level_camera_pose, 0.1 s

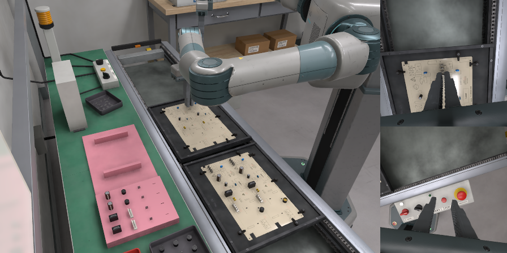R 53 511 1292, 0 100 0, 4 0 100, 36. L 3 647 975, 0 100 0, 87 0 49, 6. Base. Camera 662, 1 62 79, 100 -1 0
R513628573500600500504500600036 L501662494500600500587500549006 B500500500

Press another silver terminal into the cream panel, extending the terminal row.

L501662493500600500587500549000
